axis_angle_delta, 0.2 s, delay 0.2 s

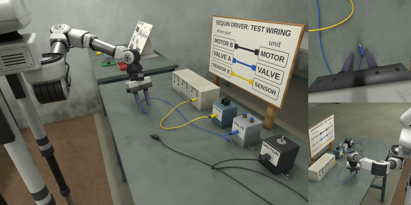R 586 9 38, 5 -34 -94, -99 -14 0, 34. Base. Camera 312 -751 484, 35 81 -48, 90 -42 -6

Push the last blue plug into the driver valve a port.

position: -0.2 -0.4 -0.8; rotation: 0.01 -0.01 -1.00 0.9; gripper: 2.5
base: 0.0 0.0 0.0
